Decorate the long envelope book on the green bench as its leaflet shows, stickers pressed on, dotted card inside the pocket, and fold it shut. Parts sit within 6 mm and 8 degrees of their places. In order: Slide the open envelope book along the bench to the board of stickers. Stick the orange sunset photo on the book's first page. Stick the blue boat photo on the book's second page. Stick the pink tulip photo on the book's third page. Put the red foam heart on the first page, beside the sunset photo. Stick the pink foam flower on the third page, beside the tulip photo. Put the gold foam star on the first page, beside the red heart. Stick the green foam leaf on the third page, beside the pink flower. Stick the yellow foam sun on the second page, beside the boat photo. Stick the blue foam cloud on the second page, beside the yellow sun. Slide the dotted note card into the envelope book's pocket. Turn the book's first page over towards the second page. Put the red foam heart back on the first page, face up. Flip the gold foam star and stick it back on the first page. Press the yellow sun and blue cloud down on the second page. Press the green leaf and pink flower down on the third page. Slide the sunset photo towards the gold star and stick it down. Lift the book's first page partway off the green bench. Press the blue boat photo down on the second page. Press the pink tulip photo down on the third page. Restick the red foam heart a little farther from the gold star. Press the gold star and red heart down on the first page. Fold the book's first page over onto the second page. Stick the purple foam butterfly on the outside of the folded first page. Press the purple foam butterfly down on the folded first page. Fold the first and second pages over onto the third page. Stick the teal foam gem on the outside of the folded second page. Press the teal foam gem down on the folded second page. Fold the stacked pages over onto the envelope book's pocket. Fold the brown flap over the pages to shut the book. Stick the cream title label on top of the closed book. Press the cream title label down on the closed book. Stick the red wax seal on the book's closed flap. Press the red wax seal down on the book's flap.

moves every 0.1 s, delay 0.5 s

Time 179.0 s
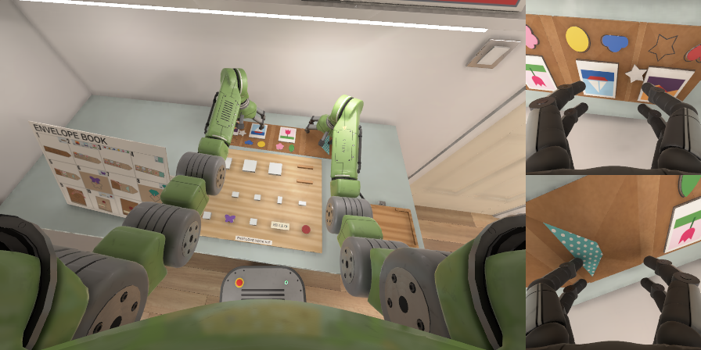C560 R559661393498589545411478540087t518449647i518551646m482551646r482449647e553625291 L486657403514595526402510514080t518548647i518452647m482452647r482547647e462604310 E500560

hold
hold
L499500499t500494500i500506500m500506500r500495500
L497500500t500489500i500511500m500511500r500489500
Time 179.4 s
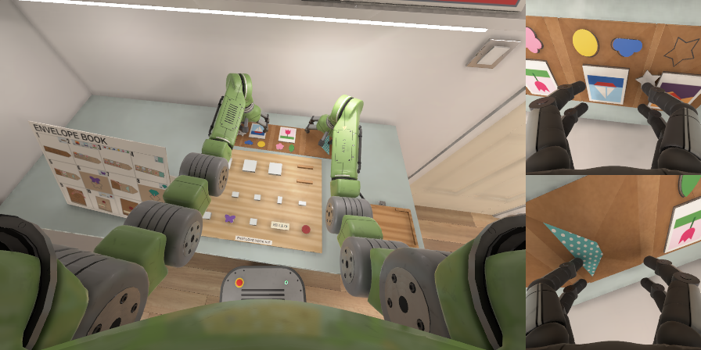C560 R559661393498589545411478540087t518449647i518551646m482551646r482449647e553625291 L489661402515595526402511515080t518548647i518452647m482452647r482547647e463605310 E500560

L496500500t500489500i500512500m500512500r500489500
Rt501499500 L497499500t500490500i500512500m500512500r500488500
L497500499t500488500i500512500m500512500r500488500
L497500499t500488500i500512500m500512500r500488500
L496500499t500487500i500512500m500512500r500487500
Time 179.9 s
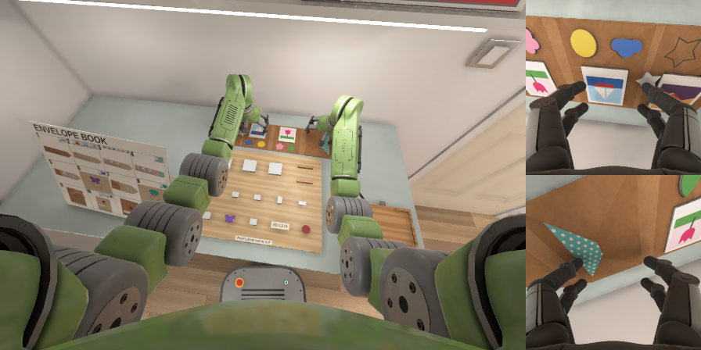C560 R559661393498589545411478540087t518449647i518551646m482551646r482449647e553625291 L489662402515595526402511515075t518545647i518455647m482455647r482545647e463605310 E500560

L496499499t500487500i500512500m500512500r500487500
L496500499t500497500i500505500m500505500r500494500
L496500499t500495498i500507498m500507498r500493498
L497500499t500497500i500502500m500502500r500497500
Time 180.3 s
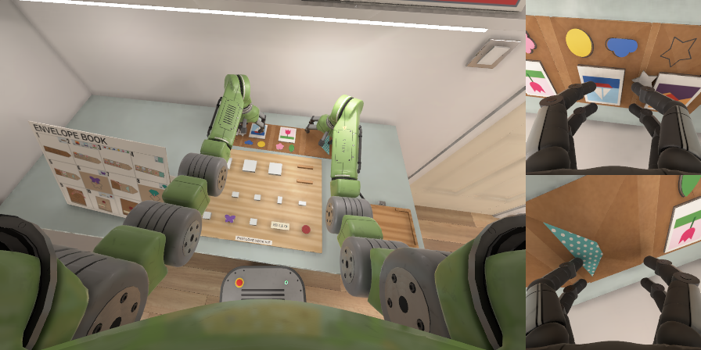C560 R559661393498589545411478540087t519449647i518551646m482551646r482449647e553625291 L487662402515595526402511515045t518531647i518469647m482469647r482531647e463605310 E500560

L497500500t500498500i500502500m500502500r500497500
L497500500t500496499i500505499m500505499r500494498
L496500499t500498500i500501500m500501500r500498500
L497499499t500498500i500502500m500502500r500498500
